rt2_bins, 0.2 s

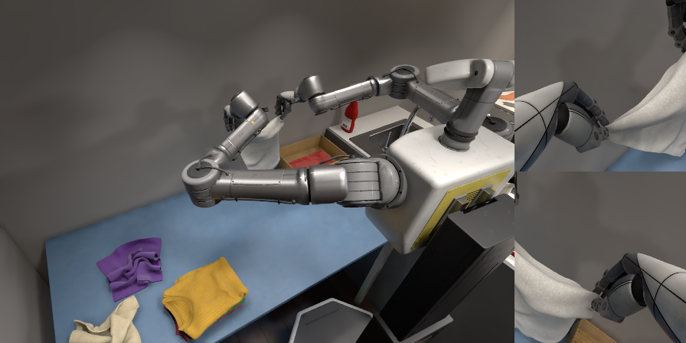R 725 86 389, 12 3 -99, 97 20 12, 1, tips 18 47 133, 25 64 136, 7 63 136, -11 55 131. L 693 315 390, 13 -1 -99, -99 4 -13, 0, tips 18 -47 132, 25 -62 135, 7 -61 134, -11 -58 132. Base. Camera -290 688 1081, 68 -33 -66, -40 -92 5

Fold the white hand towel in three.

0 135 129 132 129 126 130 255 128 128 128 128 128 128 128 128 128 128 128 128 135 129 132 128 127 128 255 128 128 128 128 128 128 128 128 128 128 128 128 128 128 128
